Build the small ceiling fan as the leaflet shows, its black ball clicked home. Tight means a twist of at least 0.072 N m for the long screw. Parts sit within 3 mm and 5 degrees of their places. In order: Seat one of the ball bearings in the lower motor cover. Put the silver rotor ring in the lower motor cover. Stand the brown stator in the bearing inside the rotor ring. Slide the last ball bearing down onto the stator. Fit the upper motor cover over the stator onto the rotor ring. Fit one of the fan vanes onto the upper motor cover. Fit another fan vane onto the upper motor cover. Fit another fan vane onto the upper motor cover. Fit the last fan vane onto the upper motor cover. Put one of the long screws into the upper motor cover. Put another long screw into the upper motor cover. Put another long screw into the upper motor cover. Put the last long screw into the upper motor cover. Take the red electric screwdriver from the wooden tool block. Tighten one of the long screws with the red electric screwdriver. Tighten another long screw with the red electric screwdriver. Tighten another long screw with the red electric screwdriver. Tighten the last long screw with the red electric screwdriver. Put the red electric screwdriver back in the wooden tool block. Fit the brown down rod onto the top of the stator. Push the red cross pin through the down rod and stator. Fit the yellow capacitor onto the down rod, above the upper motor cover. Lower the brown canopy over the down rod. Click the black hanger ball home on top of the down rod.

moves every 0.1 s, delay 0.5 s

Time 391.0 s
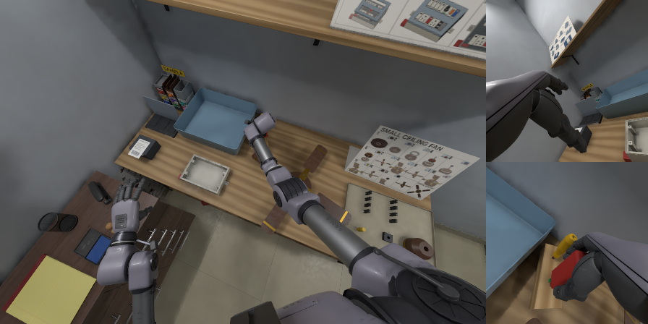C567 R526684381496600501532500595056t515511624i524582625m505583625r486583621l464583610e538628278 L411645281490571570510571430096t515512623i526395624m505394625r484394622l460398603e442644154 E482566

R526488487500483502500
R527493487500482502500
R527496487501481503500
R527496486501481503500
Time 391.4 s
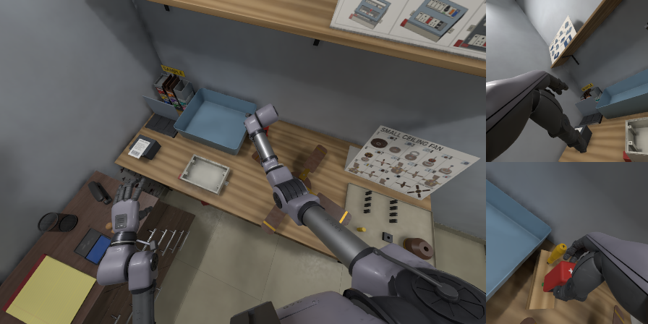C567 R527671381495600502532500595056t515511624i524582625m505582625r486583621l464583610e538628277 L411645281490571570510571430096t515512623i526395624m505394625r484394622l460398603e442644154 E482566

R527496487500482503500
R527496487500482503500
R527496487500482503500
R528496486500481503500
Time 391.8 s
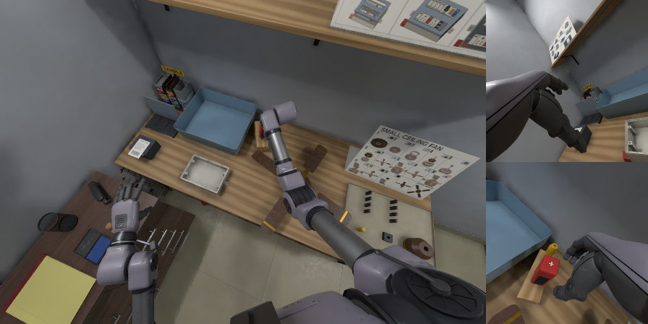C567 R536664376492600501510500600056t515511624i524582625m505582625r486583621l464583610e550635274 L411645281490571570510571430096t515512623i526395624m505394625r484394622l460398603e442644154 E482566

R527495487500482503500
R528495487501482503500
R527496488501482503500
R528496487500482503500
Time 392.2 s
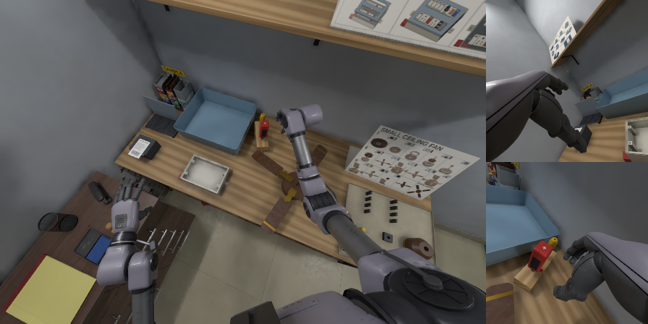C567 R548662371489599500482498598056t515511624i524582625m505582625r486583621l464583610e568638270 L411645281490571570510571430096t515512623i526395624m505394625r484394622l460398603e442644154 E482566

R528496487500482503500
R528496488500482503500
R527496488500482503500
R528495488500482503500
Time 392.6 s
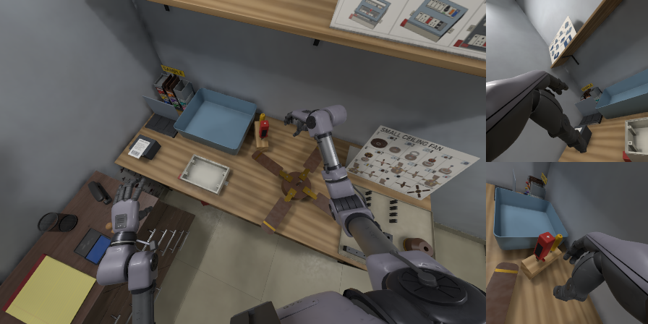C567 R559660365486599497456496590056t515511624i524582625m505582625r486583621l464583610e589635268 L411645281490571570510571430096t515512623i526395624m505394625r484394622l460398603e442644154 E482566

R528496487500483503500
R527498486500482503500
R526500484501482502500
R525502483502482501500
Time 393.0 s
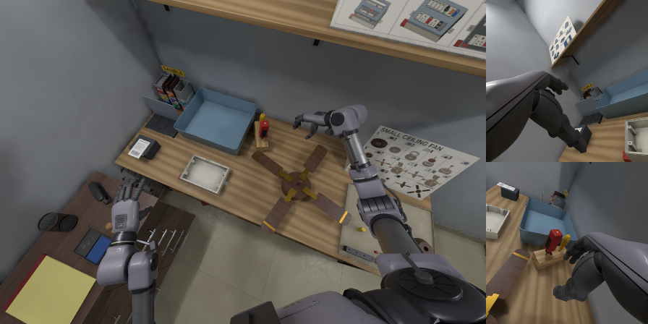C567 R570658359484598494433494574056t515511624i524582625m505582625r486583621l464583610e606627266 L411645280490571570510571430096t515512623i526395624m505394625r484394622l460398603e442644154 E482566

R525505480502482500500
R524507478502482500500
R523510476503482499500
R522512475503483498500
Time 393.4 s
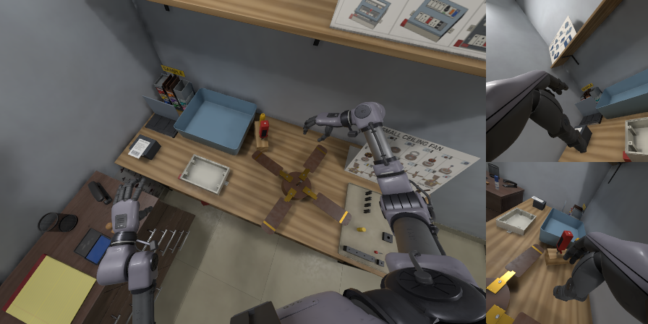C567 R582657353482598490416490553056t515511624i524582625m505582625r486583621l464583610e616618267 L412645281490571570510571430096t515512623i526395624m505394625r484394622l460398603e442644154 E482566

R522514474503482498500
R522515474504482498500
R522516474504482498500
R522515474504482498500
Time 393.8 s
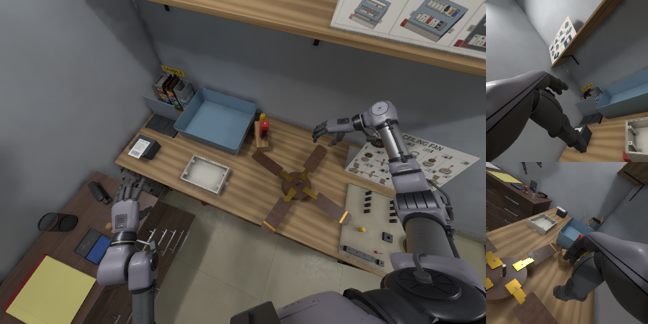C567 R592659344484598489405488528056t515511624i524582625m505582625r486583621l464583610e622613266 L411645281490571570510571430096t515512623i526395624m505394625r484394622l460398603e442644154 E482566

R523515475503482498500
R524515476503483498500
R524516477503482499500
R526516477502482498500
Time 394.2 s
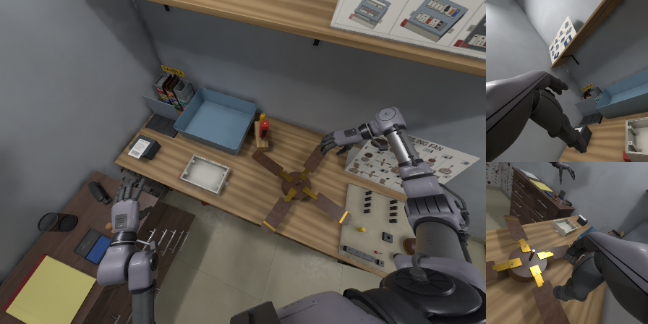C567 R602664334489599492401489501056t515511624i524582625m505582625r486583621l464583610e627610261 L411645281490571570510571430096t515512623i526395624m505394625r484394622l460398603e442644154 E482566

R526516479502482498500
R526516479502482498500
R525516480502482498500
R524515481501484498500
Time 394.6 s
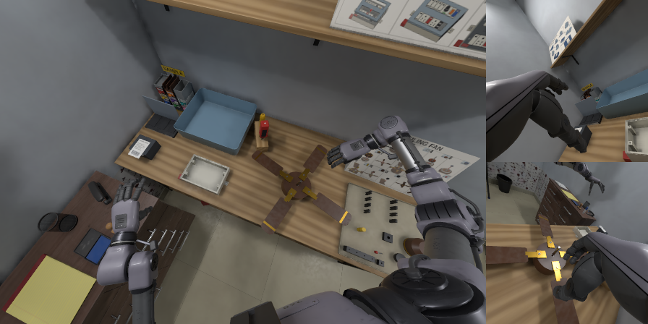C567 R612671323494600495404493474056t515511624i524582625m505582625r486583621l464583610e630608257 L411645281490571570510571430096t515512623i526395624m505394625r484394622l460398603e442644154 E482566

R519512485501487498500
R513508489501491498500
R507504494500495499500
hold
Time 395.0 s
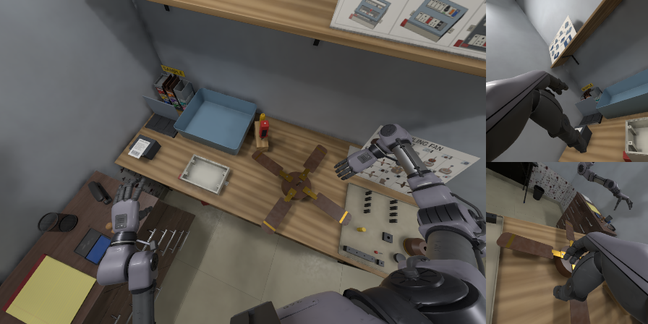C567 R624678314497600498414496448056t515511624i524582625m505582625r486583621l464583610e631609255 L411645281490571570510571430096t515512623i526395624m505394625r484394622l460398603e442644154 E482566

hold
hold
B499499499
B494495494
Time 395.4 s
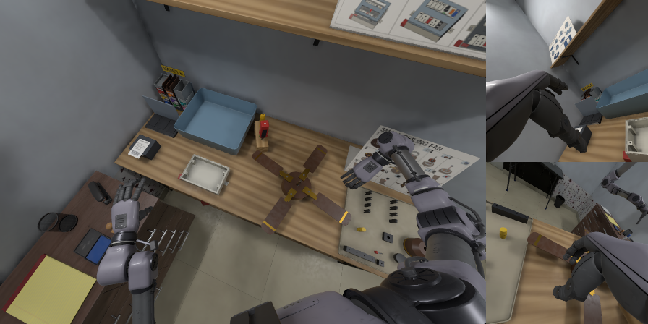C567 R632684307499600500426499433056t515511624i524582625m505582625r486583621l464583610e631610253 L411645281490571570510571430096t515512623i526395624m505394625r484394622l460398603e442644154 E482566

B485489484
B474481472
B463473461
B455468453
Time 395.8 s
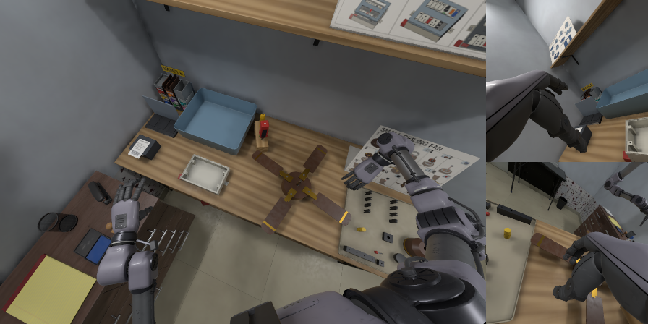C567 R633684306499600499427499431056t515511624i524582625m505582625r486583621l464583610e631610253 L411645281490571570510571430096t515512623i526395624m505394625r484394622l460398603e442644154 E482566

B450465449
B449465447
B450465448
B453467451
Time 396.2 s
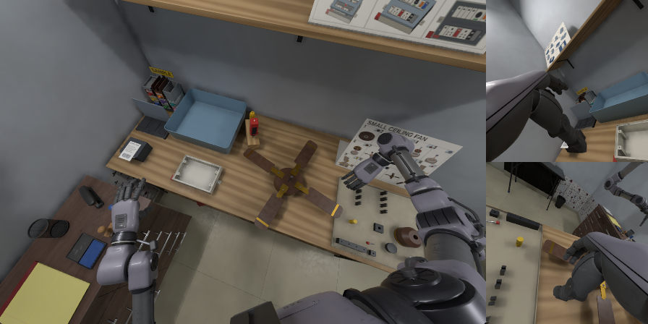C566 R637686303499600499426499433056t515511624i524582625m505582625r486583621l464583610e631612253 L415647283491571570509571430096t515512623i526395624m505394625r484394622l460398603e442645156 E482566

B459471457
B468477465
B477484475
B489492488
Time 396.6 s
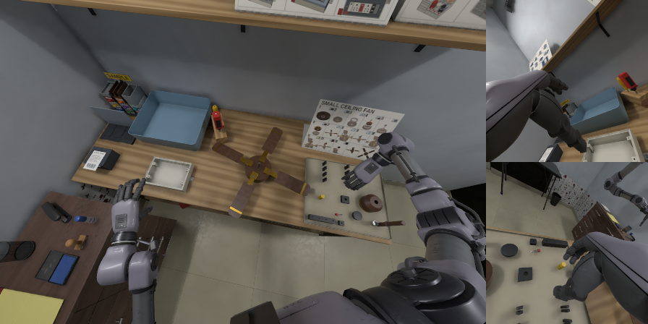C566 R638687302499600499426499432056t515511624i524582625m505582625r486583621l464583610e631613253 L416649278490571570510571430096t515512623i526395624m505394625r484394622l460398603e444647152 E482566

hold
hold
hold
hold
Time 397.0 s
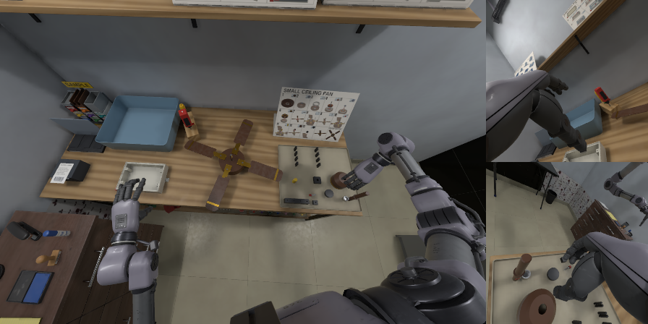C567 R635685303499600499425499433056t515511624i524582625m505582625r486583621l464583610e629611252 L413647283492571570509571430096t515512623i526395624m505394625r484394622l460398603e439645156 E482566

hold
hold
R506501495t500502500i500498500m500498500r500498500l500499500
R513501490t500506500i499494500m500495500r501494500l501496500
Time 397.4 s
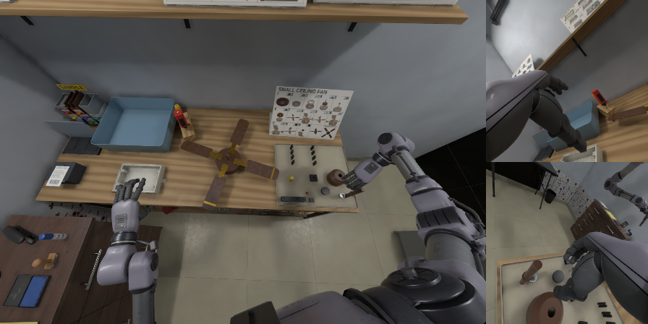C566 R633683307499600499427499432056t515511624i524582625m505582625r486583621l464583610e631610254 L412645283490571570510571430096t515512623i526395624m505394625r484394622l460398603e442643156 E482566

R518502485t500509500i499491500m500491500r501491500l501493500
R520502484t500506500i500495500m500495500r500495500l502491500
R518502485t500504500i500496500m500495500r500495500l501497500
R513501490t500503500i500497500m500496500r500496500l501497500
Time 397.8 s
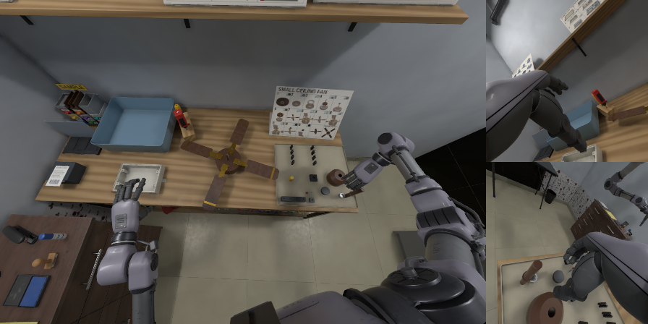C566 R634683307499600499427499432056t515511624i524582625m505582625r486583621l464583610e631610254 L412645282490571570510571430096t515512623i526395624m505394625r484394622l460398603e442643156 E482566

R507501494t499500500i500500501m500499500l500498500
Rt500509498i500495499m500498499
R500500500500500499500t500501500i500499500m500499500l500501500
Rt501505499i500496499l500499500
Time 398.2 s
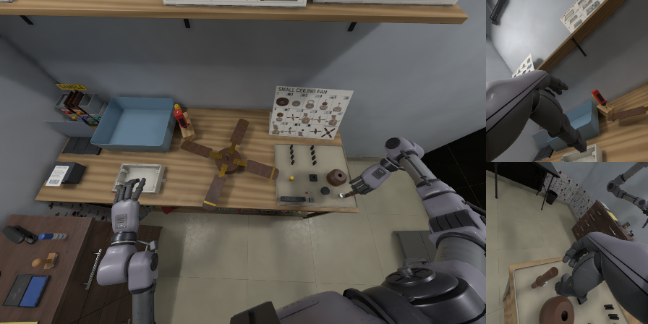C566 R641684301499600499427499432041t515519624i523574625m505575625r487575622l466575610e635606251 L412645282490571570510571430096t515512623i526395624m505394625r484394622l460398603e442643156 E482566

Rt501512498i499493499m500496500
Rt500499500i500501500m500500501
Rm500501500
Rt499492502
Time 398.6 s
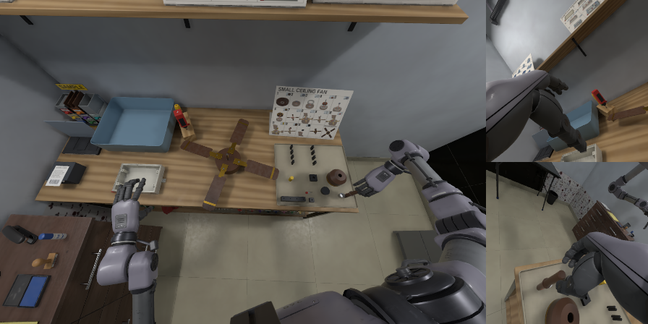C566 R644685299499600499427499432033t515523624i523571625m505572625r487571622l467573610e636604250 L412645282490571570510571430096t515512623i526395624m505394625r484394622l460398603e442643156 E482566

hold
hold
R500510500
R500520500
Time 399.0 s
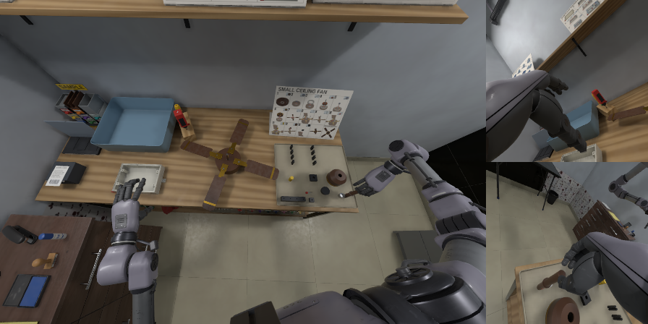C566 R644685299500600499427500432026t515528623i522568625m505570625r487571622l467572610e636603250 L412645282490571570510571430096t515512623i526395624m505394625r484394622l460398603e442643156 E482566

R499525500
R499525501501500500500
R500524501
R500520500
R499512500
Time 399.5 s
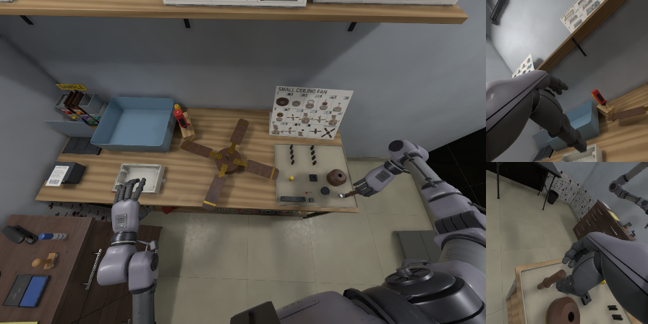C566 R644686299500600500427500432034t515522625i523571625m505572625r487571622l467572610e635605250 L412645282490571570510571430096t515512623i526395624m505394625r484394622l460398603e442643156 E482566

R500504500
hold
hold
Rt500504499m500499500r500499500l500499500
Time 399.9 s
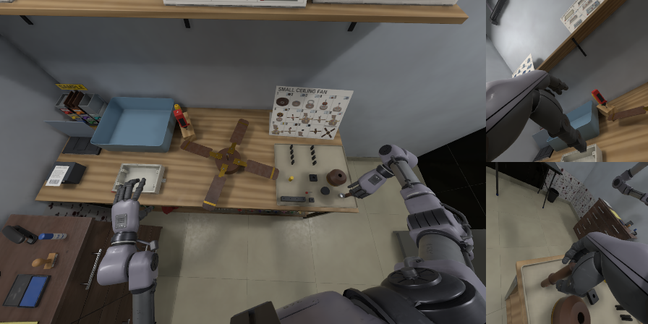C566 R644697299499600500427500432034t515522625i523571625m505572625r487571622l467572610e627615254 L412645282490571570510571430096t515512623i526395624m505394625r484394622l460398603e442643156 E482566

Rt500507499i500496500m500495500r500495500l501496500
Rt500506500
Rm500495500r500495500l501495500
Rt500503500i500496500m500495500r500495500l501494500
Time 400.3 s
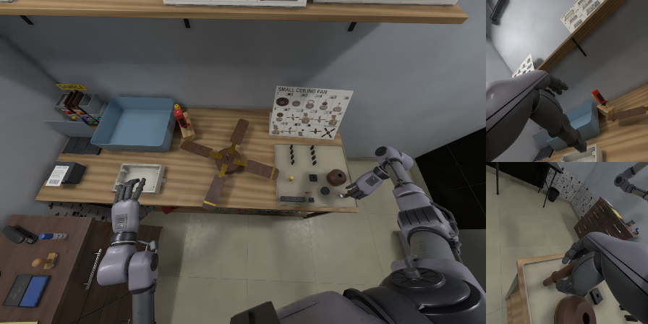C566 R644700299500600500427500432034t515522625i523571625m505572625r487571622l467572610e625617256 L412645282490571570510571430096t515512623i526395624m505394625r484394622l460398603e442643156 E482566

Rt500504500m500495500r500495500l501494499
Rt500504500i500496500m500495500r500495500l501493499
Rt500504500i500496500m500495500r500495500l501494500
Rt500504500i500496500m500495500r500495500
Rt500499500i500496500m500499500r500495500l501496500
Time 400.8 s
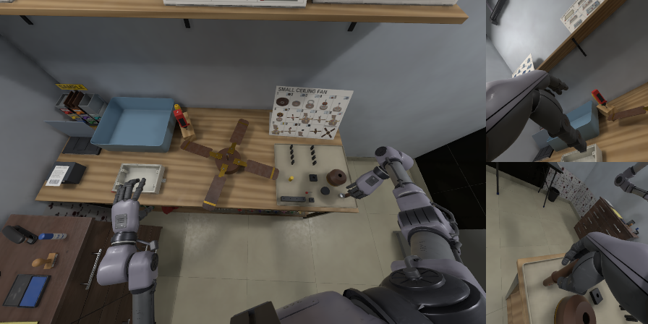C566 R644700299500600500427500432024t515528624i522567625m505567625r487566622l468568610e625617255 L412645282490571570510571430096t515512623i526395624m505394625r484394622l460398603e442643156 E482566

Rt500502499i500501500l500498500
Rt501510497i500498499m500498499
Rt502518494i500494498m500496498
Rt502521493i499490497m500494498
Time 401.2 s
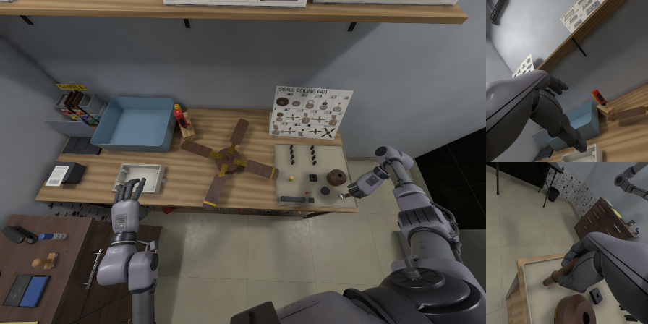C566 R644700299500600500427500432016t515532625i522563625m505561625r488560622l469560609e625617255 L412645282490571570510571430096t515512623i526395624m505394625r484394622l460398603e442643156 E482566

Rm500493497
Rt502512497i499493498m500494498
hold
hold
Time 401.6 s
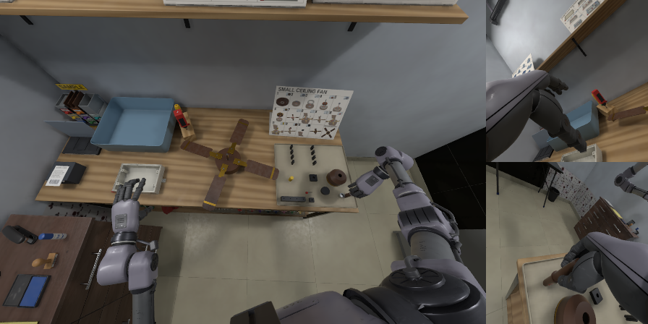C566 R644700299500600500427500432014t515532624i522562625m505560626r488556622l470557609e625617255 L412645282490571570510571430096t515512623i526395624m505394625r484394622l460398603e442643156 E482566

R500489500
R500478500
R501468500t501514495
R498464502500501500500t501516494i499491497m500494497
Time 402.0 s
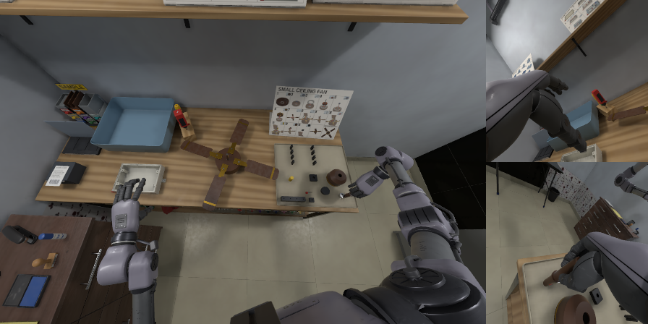C566 R644700299500600500427500432012t515534624i522562625m505560626r488555622l470557609e625617255 L412645282490571570510571430096t515512623i526395624m505394625r484394622l460398603e442643156 E482566

R485468507499505500500t502517494i499490497m500493497
R470477512499509500500t502518494
R459485515499512499500
R454491518499514499500
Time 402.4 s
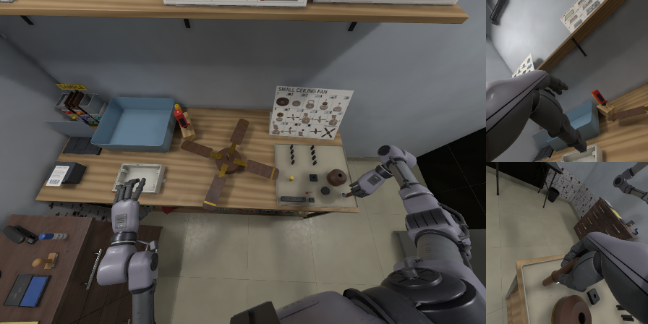C566 R644695299500600500427500432012t515534624i522562625m505560626r488555622l470557609e629614253 L412645282490571570510571430096t515512623i526395624m505394625r484394622l460398603e442643156 E482566

R454494519500515500500
R452493520501517500500
R455493519501517499500
R458493519502517500500
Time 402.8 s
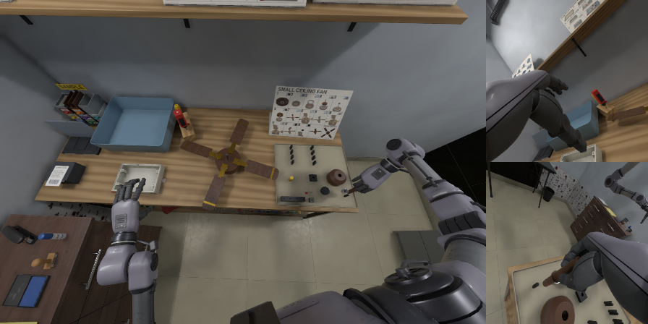C566 R637683302501600500422501437012t515535624i522562625m505560626r488555622l470557609e637602249 L412645282490571570510571430096t515512623i526395624m505394625r484394622l460398603e442643156 E482566

R459493519503518501500
R461493518502518502500
R464495516501517503500
R466495514501516504500
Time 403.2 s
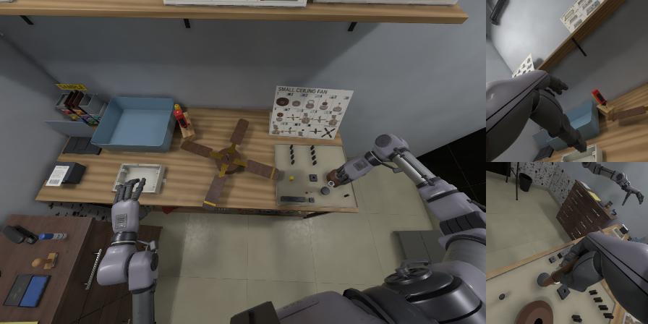C566 R617679310503600499410502456012t515535624i522562625m505561626r488555622l470557609e637602249 L412645282490571570510571430096t515512623i526395624m505394625r484394622l460398603e442643156 E482566

R474496511500512503500
R483497508500508502500
R490498505
hold
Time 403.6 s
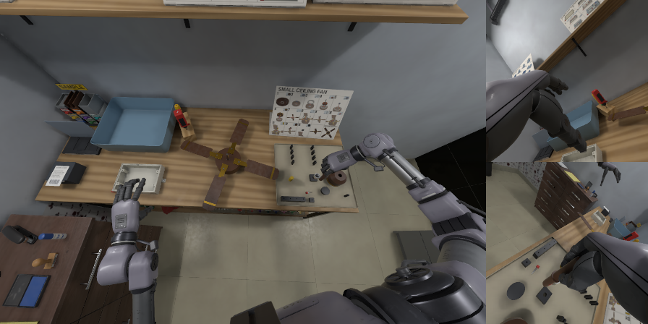C566 R600676317503600500402503481012t515535624i522562625m505561626r488555622l470557609e635606249 L412645282490571570510571430096t515512623i526395624m505394625r484394622l460398603e442643156 E482566

hold
Rt502516494i499489496m500492496
B501500501
R500500500500501500500 B501500509
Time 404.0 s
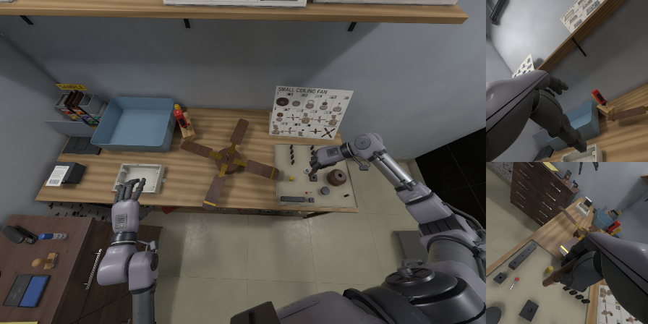C566 R588675322499600499400499499012t515535624i522562625m505561626r488555622l470557609e632611249 L412645282490571570510571430096t515512623i526395624m505394625r484394622l460398603e442643156 E482566

B503499525
B504498542
B506497554
B507497563
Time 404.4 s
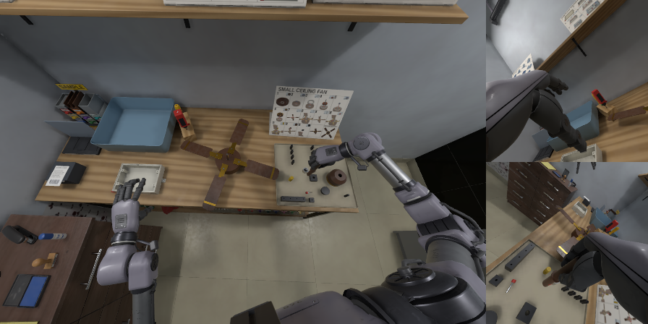C566 R587675323498600500400498500012t515535624i522562625m505560626r488555622l470557609e632612249 L412645282490571570510571430096t515512623i526395624m505394625r484394622l460398603e442643156 E482566

B508497567
B507497565
B506497555
B505497545
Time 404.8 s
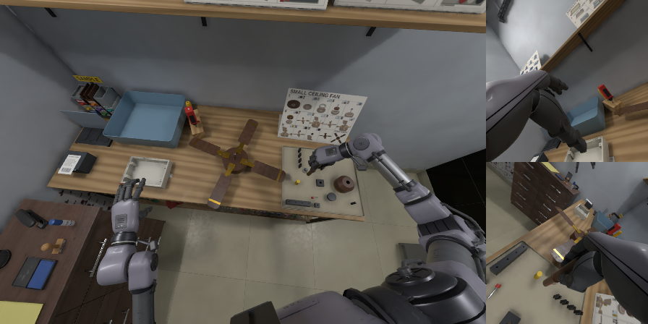C566 R584673328499600500400499499012t515534624i522562625m505560625r488555622l470557609e631610252 L409643284489571570511571430096t515512623i526395624m505394625r484394622l460398603e441642159 E482566

B503498529
B501499513
hold
hold
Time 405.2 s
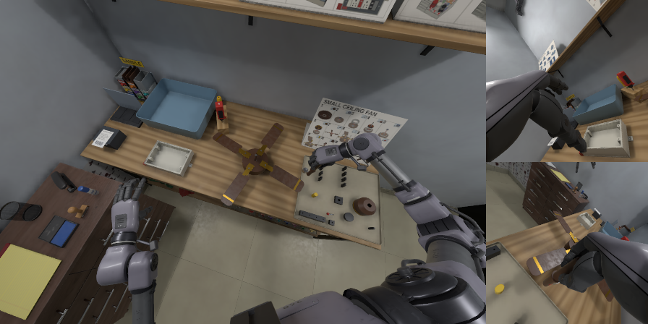C566 R584673325499600500400499499012t515534624i522562625m505560625r488555622l470557609e631610249 L409643282489571570511571430096t515512623i526395624m505394625r484394622l460398603e440641157 E482566

hold
hold
hold
R491498504500504500500
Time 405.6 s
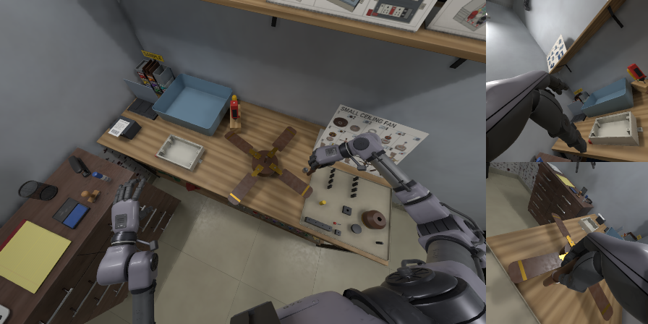C567 R586677318499600500400499500012t515534624i522562625m505560625r488555622l470557609e631614244 L411647277490571570510571430096t515512623i526395624m505394625r484394622l460398603e441645150 E482566

R480497509500508500500
R468496513500512500500
R461495517500515500500
R458494518500517501500
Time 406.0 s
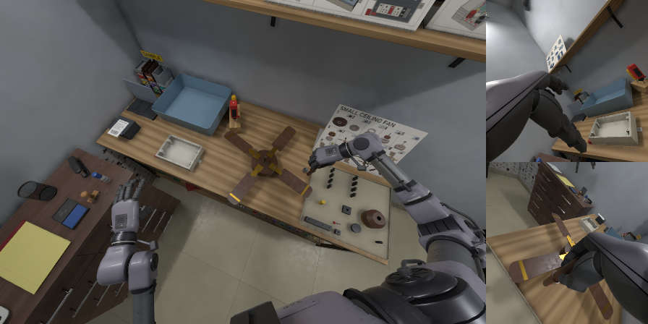C567 R586677318498600500400498500012t515534624i522562625m505560625r488555622l470557609e631614244 L411647277490571570510571430096t515512623i526395624m505394625r484394622l460398603e441645150 E482566

R456494519501517501500
R456495519501517500500
R455495519500518500500
R456494519500518500500
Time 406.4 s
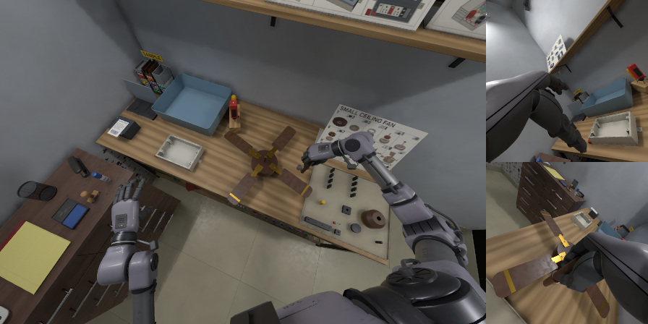C567 R576675322499600500401499514012t515534624i522562625m505560625r488555622l470557609e626620244 L411647277490571570510571430096t515512623i526395624m505394625r484394622l460398603e441645150 E482566

R457494518500517500500
R458495517500516500500
R460495517501516500500
R469496513501512499500
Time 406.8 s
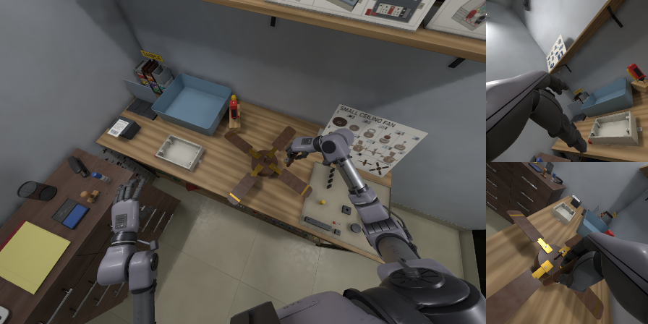C567 R557673330498600500408498539012t515534624i522562625m505560625r488555622l470557609e608636246 L411647277490571570510571430096t515512623i526395624m505394625r484394622l460398603e441645150 E482566

R478497509500508499500
R488498505500504500500
hold
hold
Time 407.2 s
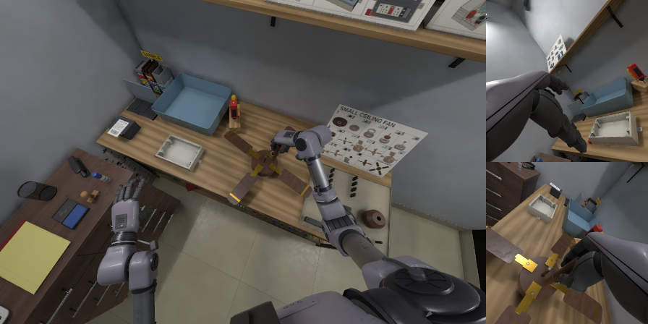C567 R539671338497600500421497561012t515534624i522562625m505560625r488555622l470557609e580646249 L411647277490571570510571430096t515512623i526395624m505394625r484394622l460398603e442645150 E482566

hold
hold
R501500500
R502500500
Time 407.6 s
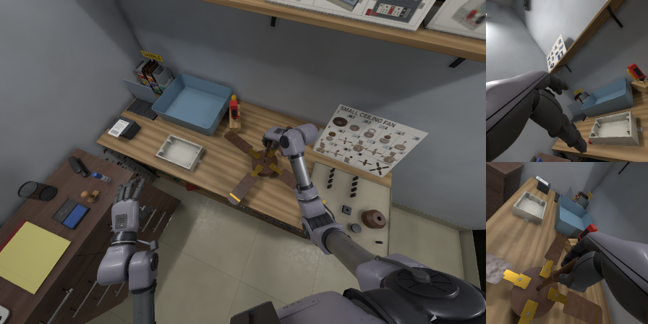C567 R531670341497600501428498569012t515534624i522562625m505560625r488555622l470557609e564648251 L411647277490571570510571430096t515512623i526395624m505394625r484394622l460398603e441645150 E482566

hold
R500500500
hold
R500500500
R500500500500501499500
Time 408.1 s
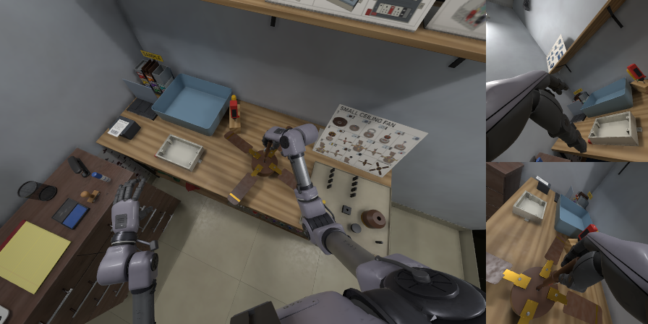C567 R531670341497600501428497569012t515534624i522562625m505560625r488555622l470557609e564648251 L411647277490571570510571430096t515512623i526395624m505394625r484394622l460398603e441645150 E482566

R499502500501501499500
R499503500
R500504499
R500505500500501500500
R499505500
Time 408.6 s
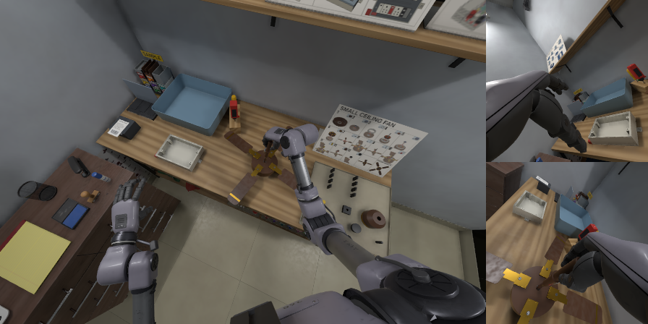C567 R531670341497600501428498569012t515534624i522562625m505560625r488555622l470557609e565648251 L411647277490571570510571430096t515512623i526395624m505394625r484394622l460398603e441645150 E482566

R499504500500500500500
hold
hold
hold
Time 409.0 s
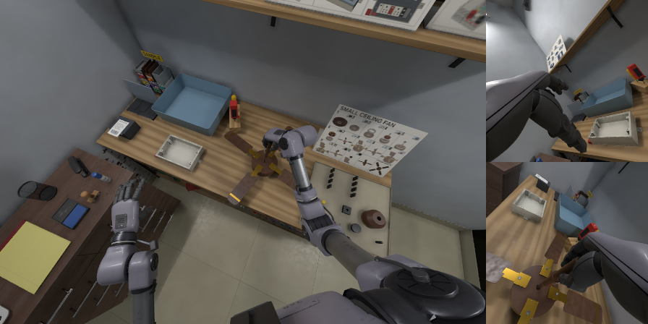C567 R531672341498600502428497570012t515534624i522562625m505560625r488555622l470557609e564648250 L411647277490571570510571430096t515512623i526395624m505394625r484394622l460398603e441645150 E482566

R500507500
R500515500500501500500
R500519499500502500500
R500519500
R501516500
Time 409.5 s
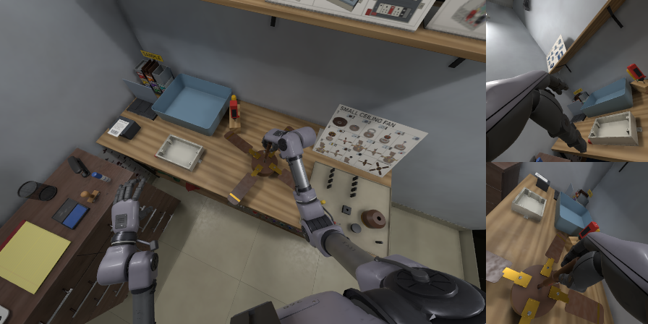C567 R531673341498600501429498570012t515534624i522562625m505560625r488555622l470557609e563649249 L411647277490571570510571430096t515512623i526395624m505394625r484394622l460398603e441645150 E482566

R501511500
R500505500
hold
hold
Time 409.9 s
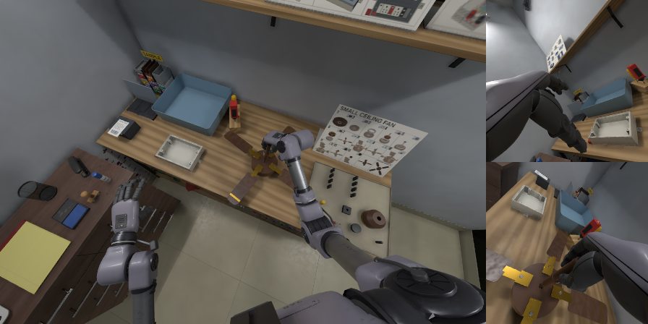C567 R531678341498600501430498571012t515534624i522562625m505560625r488555622l470557609e563649247 L411647277490571570510571430096t515512623i526395624m505394625r484394622l460398603e441645150 E482566

hold
hold
R500500500t502512496i499492497m500494497
Rt501504499i500497499m500498499
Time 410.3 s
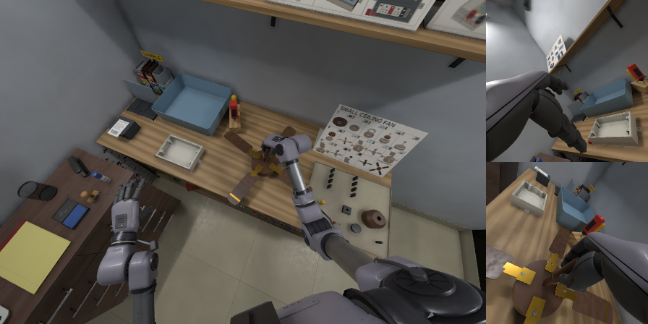C567 R531684341498600501430498571012t515534624i522562625m505560625r488555622l470557609e563650246 L411647277490571570510571430096t515512623i526395624m505394625r484394622l460398603e441645150 E482566

Rt500499500i500501500m500501500
Rr500501500l500501500
Ri500501500m500501500r500502500l500502500
Rt500499500i500501500m500501500
Rt500497500i500503500m500503500r500504500l499504500
